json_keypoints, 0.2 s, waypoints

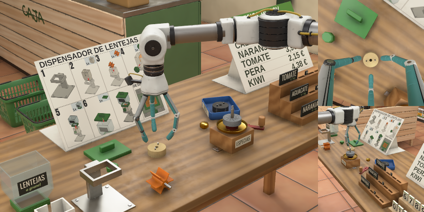R 653 123 66, 0 0 -100, -11 -99 0, 66, tips 0 -39 199, 34 20 199, -34 20 199. Camera -355 1088 818, 65 -63 -43, -71 -71 -3
{"arm": {"points": [653.3, 122.8, 185.8, 658.0, 165.7, 65.9, 648.9, 80.1, 65.8], "thumb": [0.0, -39.5, 199.3], "index": [34.1, 19.9, 199.2], "middle": [-34.1, 19.7, 199.1]}}

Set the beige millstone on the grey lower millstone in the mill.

{"arm": {"points": [653.2, 122.7, 176.8, 658.2, 167.8, 56.8, 648.6, 77.7, 56.7], "thumb": [0.0, -43.5, 199.3], "index": [37.1, 21.9, 199.2], "middle": [-37.1, 21.7, 199.1]}}
